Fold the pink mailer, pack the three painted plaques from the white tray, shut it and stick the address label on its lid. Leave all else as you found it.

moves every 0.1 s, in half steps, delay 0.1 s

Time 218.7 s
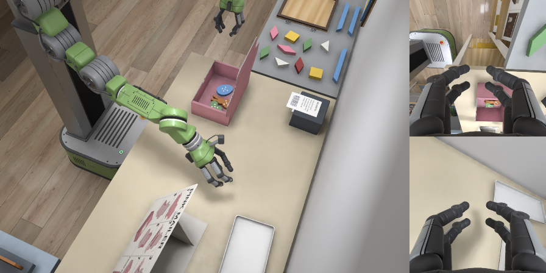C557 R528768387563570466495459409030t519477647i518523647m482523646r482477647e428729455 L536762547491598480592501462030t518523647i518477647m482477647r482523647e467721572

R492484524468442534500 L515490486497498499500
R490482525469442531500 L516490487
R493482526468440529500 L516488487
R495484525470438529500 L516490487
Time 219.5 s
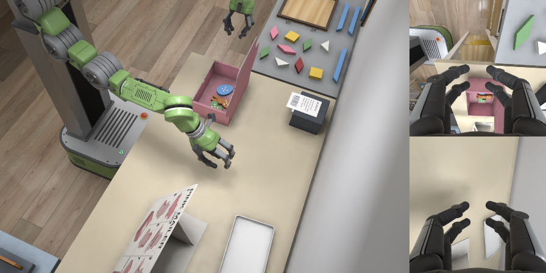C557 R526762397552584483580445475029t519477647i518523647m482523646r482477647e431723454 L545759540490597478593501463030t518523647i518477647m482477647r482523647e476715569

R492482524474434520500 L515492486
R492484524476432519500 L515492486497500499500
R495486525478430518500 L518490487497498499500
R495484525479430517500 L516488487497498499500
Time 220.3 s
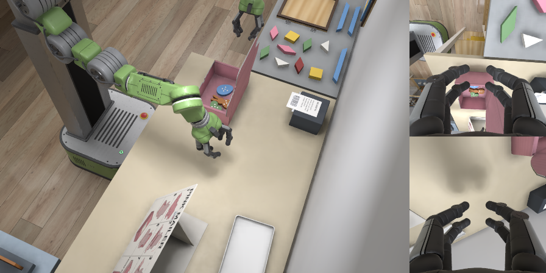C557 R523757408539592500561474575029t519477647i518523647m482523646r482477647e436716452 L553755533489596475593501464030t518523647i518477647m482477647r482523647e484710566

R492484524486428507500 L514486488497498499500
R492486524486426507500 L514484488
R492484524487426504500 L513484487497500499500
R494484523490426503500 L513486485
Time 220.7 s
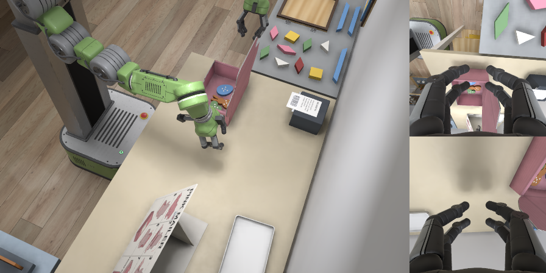C557 R522753413531595509512487598029t519477647i518523647m482523646r482477647e439712451 L556752530489596474593501465030t518523647i518477647m482477647r482523647e488706564

R494486523492426502500 L512488483498498501500
R495484525491426500500 L512490483498498501500
R496486527492426497500 L510492484
R496486527496426496500 L509490482497500499500
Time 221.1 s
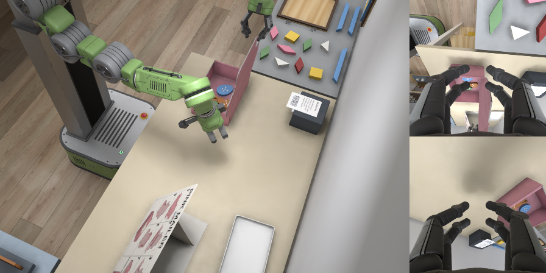C557 R521750420522596518450495587029t519477647i518523647m482523646r482477647e444707450 L560749526489596473594501465030t518523647i518477647m482477647r482523647e493702562

R499486525497426495500 L511490481
R504486527499428494500 L511490481
R522488536499440494500 L511490481
R536490540500456496500 L508492485
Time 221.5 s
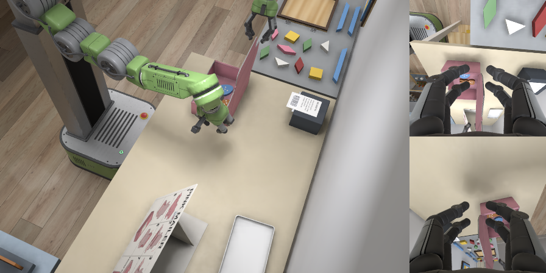C557 R522748425515595526416498554029t519477647i518523647m482523646r482477647e447704449 L563748522489595472594501465030t518523647i518477647m482477647r482523647e495699560

R523492529501478497500 L504494491497498499500e509500496
R506496513501494497500 Le504506498
R497498504499500498500
hold
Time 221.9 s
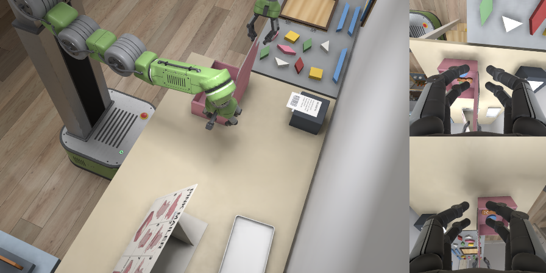C557 R527747430512595529409499540029t519477647i518523647m482523646r482477647e452700450 L564747520489595471594500466030t518523647i518477647m482477647r482523647e497699559

R494498501
hold
L495500503
hold
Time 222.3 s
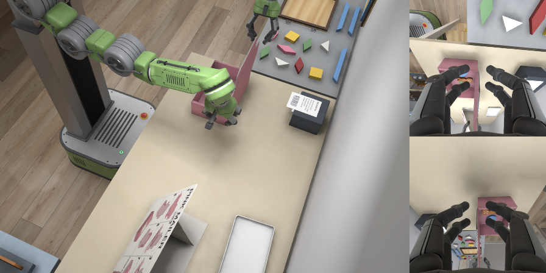C557 R526747430512595528409500541029t519477647i518523647m482523646r482477647e452700450 L564747520489595471594500466030t518523647i518477647m482477647r482523647e496699559

hold
hold
R512496537491502504500t500505500i500495500m500495500r500506500 L484494468509500496500t500495500i500505500m500505500r500494500
R527492567483502506500 L473492437517500494500
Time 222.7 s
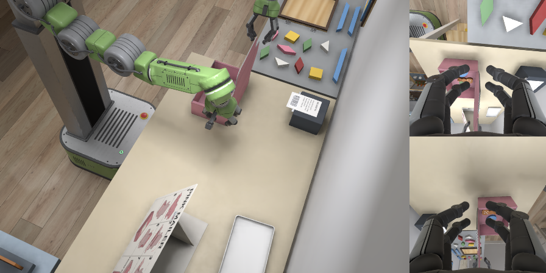C557 R527747430512595527409500541029t519478647i518522647m482523646r482477647e452700450 L563747520490595472594500466030t518523647i518477647m482477647r482523647e496699559

R523492560485500505500t500505500i500495500r500506500 L476492443517500494500t500495500i500506500m500505500r500494500
R512494538489500505500t500505500i500495500m500495500r500506500 L484494463511500495500t500495500i500506500m500506500r500494500
R508494530491500504500t500505500i500495500r500506500 L484494472509500496500t500495500i500506500m500506500r500494500
R507494528492500502500t500505500i500495500m500495500r500506500 L486494476508500498500t500495500i500506500m500506500r500494500
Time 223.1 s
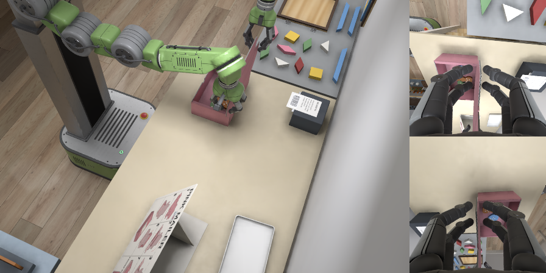C557 R532746442507598516409500542014t519486647i518515647m482516646r482486647e457700460 L559746508494598483594500466014t518515647i518485647m482485647r482515647e493698549

R502494517t500505500i500495500m500495500r500506500 L491496487t500495500i500506500m500506500r500494500
R498496505498500501500t500505500i500495500m500495500r500506500 L494498496502500499500t500495500i500506500m500506500r500494500
R496498502t500505500i500495500m500495500r500506500 Lt500495500i500506500m500506500r500494500
Rt500505500i500495500m500495500r500505499 Lt500495500i500506500m500506500r500494500
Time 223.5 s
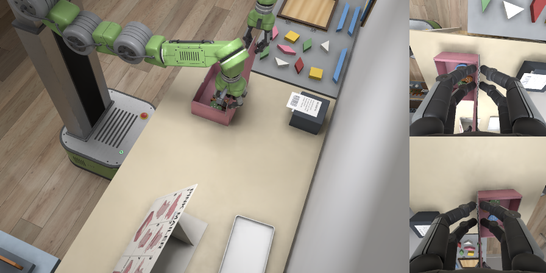C557 R533745444507599514409500542003t519491647i518510647m482511647r482492647e457699461 L558746506495599485594500466003t518510647i518491647m482491647r482509647e492697547

Rt500502500i500495500m500495500 Lt500497499i500505498m500505498r500495498
Rt500503498i500494497m500495498r500507497 Lt501492496i500513493m500514493r500487493
Rt500509495i500486493m500487493r500515493 Lt501486492i500520488m500522487r500479487
Rt500515492i500479488m500480488r500523487 Lt500485491i500522487m500523486r500477486
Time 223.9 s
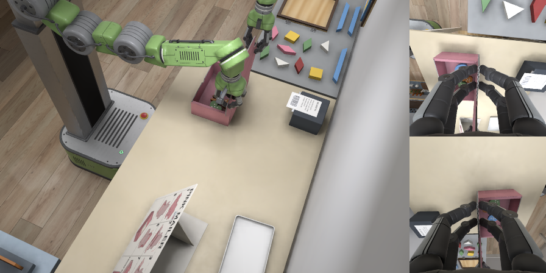C557 R533745444507599514409500542000t519492647i518508647m482509647r482493647e457699462 L558746506495599485594500466000t518508647i518494647m482493647r482507647e492697547

R494498501t500516492i500478488m500479489r500524487 Li500521488m500522487r500478487
R492498502t500515492r500523487 Lt500486493
Li500520489m500522488r500478488
hold
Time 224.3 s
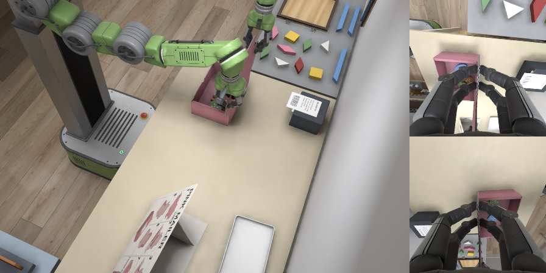C557 R533746444507599514409500542000t519494646i518507646m482508646r482495646e457700462 L558746506495599485594500466000t518508646i518494646m482493646r482506646e492697547

hold
R495498503500510500500 L495498503500492500500
R491498504500522500500 L493498504500480500500
R486498507500536500500 L487498504500464500500
R483498511500550500500 L480498505500450500500
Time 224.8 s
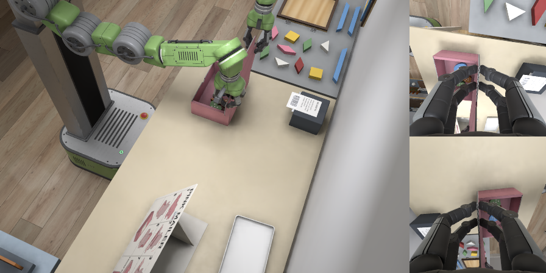C557 R532746444508599513415500552000t519494646i518507646m482508646r482495646e455701463 L558746506496599485597500476000t518508646i518494646m482493646r482506646e490699548

R482498513500560500500e480522514 L477498503500440500500
R484498517500568500500e481522516 L478498500500432500500e472522503
R487500518500570500500 L478498496498428501500
R490500521501570502500 L477500494498430501500
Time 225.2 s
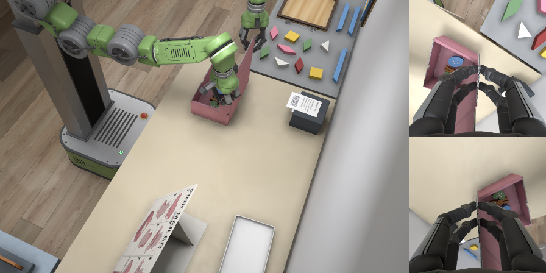C557 R529745447513599508442501581000t519494646i518507646m482508646r482495646e450705466 L554745506503599485599499516000t518508646i518495646m482493646r482506646e485702549

R493498521503572501500 L479498490500430500500
R494498523502572499500 L480498487500430500500
R496500522500572500500 L481498485498430501500
R500500522500570500500 L484498486498430501500
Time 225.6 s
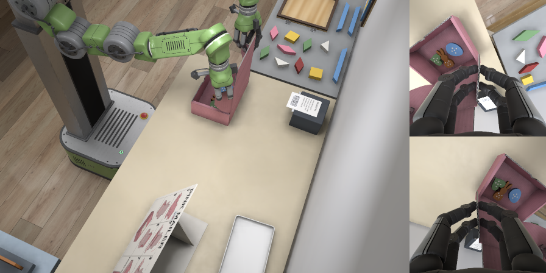C557 R528745450516599501492500600000t519494646i518507646m482508646r482495646e446707470 L551746504511599488576499564000t518508646i518495646m482493646r482506646e478704549

R504498521500564500500 L486498485500436500500
R503498519501556502500 L490500485500444500500e498496483
R503498514500542500500 L494498487498460501500e502502486
R503498510500526500500 L495498494498474501500e506502490
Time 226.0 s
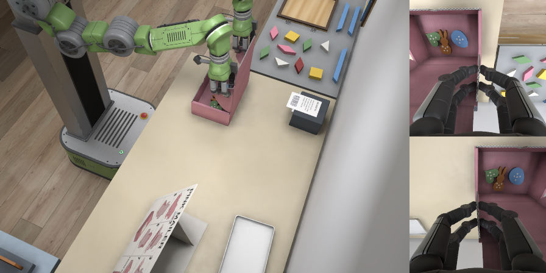C557 R528746454514599493540500592000t519494646i518507646m482508646r482495646e446705475 L548746501515599494537500593000t518508646i518495646m482493646r482506646e475703546

R501498506502512499500 L494498496500486500500
R497498504
R496498502500500500500
hold
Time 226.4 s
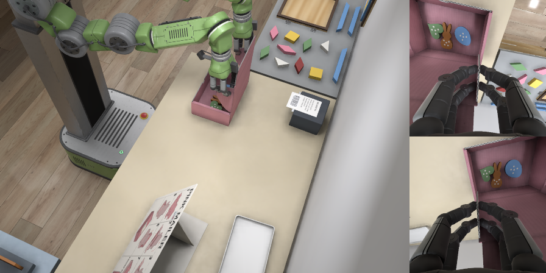C557 R529746455514599492551500586000t519494646i518507646m482508646r482495646e447704476 L548746501515599496525500597000t518508646i518495646m482493646r482506646e475703545

hold
L500498500
R502500499 L502498499 B498500500
R507500496 L507498496 B495500500
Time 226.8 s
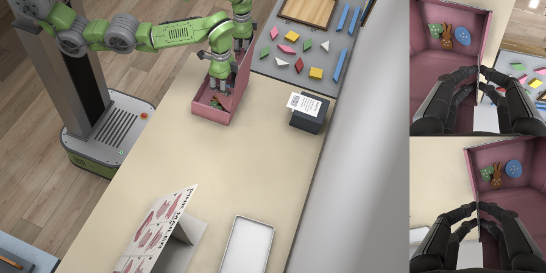C557 R529746455513599492552500586000t519494646i518507646m482508646r482495646e447704476 L548746500515599496525500597000t518508646i518495646m482493646r482506646e476703545

R512498496m500478488r500521488 L511496495 B492500500
R515498495 L514496493 B489500500
R519498493 L518496491 B487500500
R521498492 L520498490t500485492i501519490 B487500500
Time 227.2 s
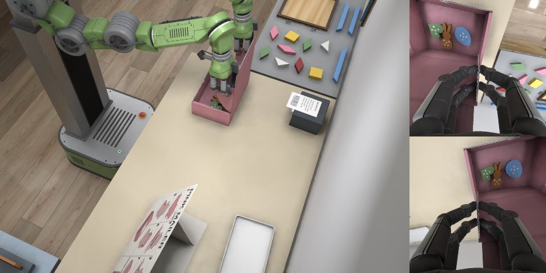C557 R529746455513599492551500586000t519494646i518507646m482508646r482495646e447702476 L548746500515599496525500597000t518508646i518495646m482493646r482506646e475701545

R521498492 L521498489 B487500500
R522498491 L522498491 B487500500
R521498492 L521498492 B488500500
R515498495 L514498493 B491500500
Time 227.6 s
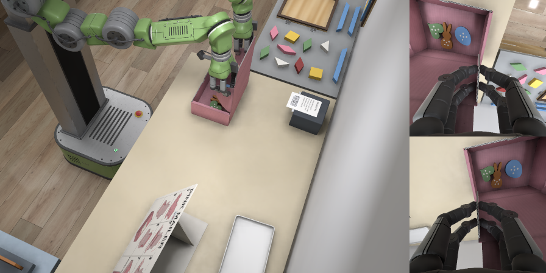C557 R529746455513599492551500586000t519494646i518507646m482508646r482495646e446699477 L548746500515599496525500597000t518508646i518494646m482493646r482506646e474698545

R508498498 L509498496 B493500500
R504498500 L504498498
hold
hold
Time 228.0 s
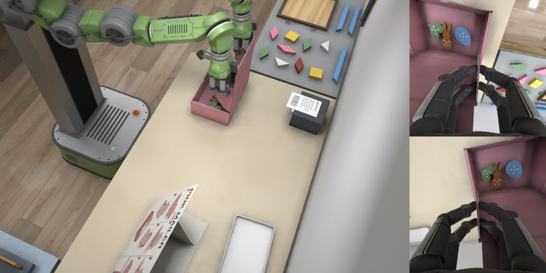C557 R528746455513599492551500586000t519494646i518507646m482508646r482495646e446697477 L548746501515599496525500597000t518508646i518494646m482493646r482506646e474696545

hold
hold
R495498503
hold
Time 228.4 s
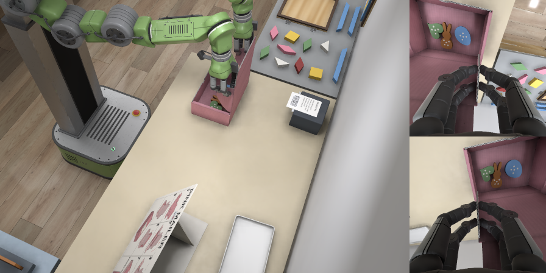C557 R529746455513599492551500586000t519494646i518507646m482508646r482495646e446697477 L548746500515599496525500597000t518508646i518494646m482493646r482506646e474696545

hold
hold
R491502504496500493500 L491500504496500493500
R483504506495500485500 L483502506493502486500
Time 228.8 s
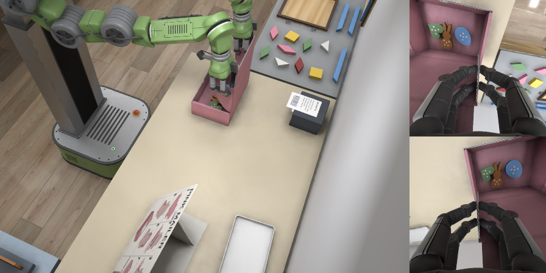C557 R529746455513599492551500586000t519494646i518507646m482508646r482495646e446697477 L548746500515599496526500597000t518508646i518494646m482493646r482506646e474696545

R470508513490498476500 L470508511490502476500
R461514515487498469500 L461514515487502469500
R455522518483498462500 L455520518485504461500
R455528518480496456500e444560517 L455526518482504455500e405616552
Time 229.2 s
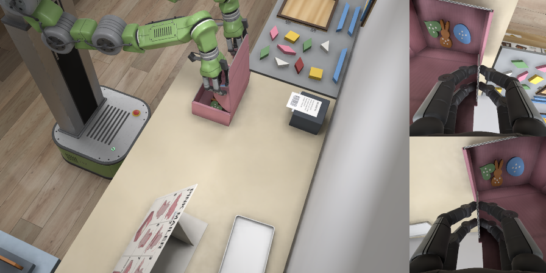C557 R524748457530594485550498586000t519494646i518507646m482508646r482495646e433712481 L543748503532594489527503596000t518508646i518494646m482493646r482506646e462712551

R456536520479496454500 L457534517481502453500
R455542518477498449500 L459540516482502451500
R461546515478498451500 L463544516482502451500
R466548513477498453500 L467548514482502451500
